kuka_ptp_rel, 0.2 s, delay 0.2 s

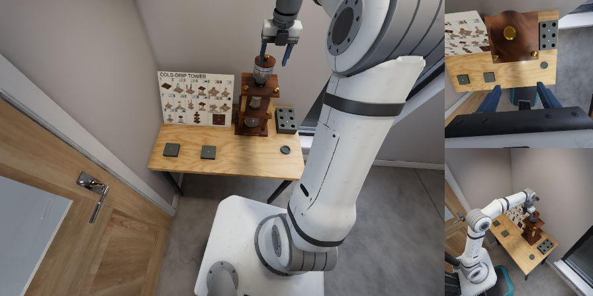R joints -16 23 80 0 77 5, 600 154 482, 1 0 -100, 19 -98 0, 70. Torso joints 548. Camera -11 168 844, 50 14 -85, 27 -96 0

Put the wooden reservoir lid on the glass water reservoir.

PTP_REL {A1 0.00, A2 -0.11, A3 0.12, A4 0.00, A5 -0.04, A6 0.00}
